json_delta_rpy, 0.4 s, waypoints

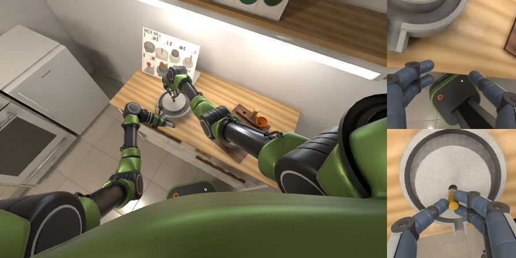R 704 1 136, 0 0 -100, -76 -65 0, 6, tips 0 -12 145, 12 11 147, -12 10 146. L 512 51 114, 13 -43 -89, -57 -77 29, 50, tips 0 34 146, 12 -33 146, -12 -33 146. Base. Camera 94 -10 947, 40 -8 -91, -20 -98 0

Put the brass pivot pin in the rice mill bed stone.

{"right": {"position": {"x": 0.4, "y": 1.3, "z": -7.7}, "rotation": {"roll": 0.1, "pitch": -0.3, "yaw": -0.1}, "grip": 0.00, "thumb": {"thumb_x": 0.0, "thumb_y": 4.9, "thumb_z": -1.8}, "index": {"index_x": 0.0, "index_y": -4.4, "index_z": -1.9}, "middle": {"middle_x": 0.0, "middle_y": -3.6, "middle_z": -1.5}}, "left": {"position": {"x": -0.2, "y": -0.3, "z": 0.1}, "rotation": {"roll": 0.1, "pitch": 0.0, "yaw": 0.0}, "thumb": {"thumb_x": 0.0, "thumb_y": 0.3, "thumb_z": 0.0}, "index": {"index_x": 0.0, "index_y": -0.4, "index_z": 0.1}, "middle": {"middle_x": 0.0, "middle_y": -0.4, "middle_z": 0.1}}}
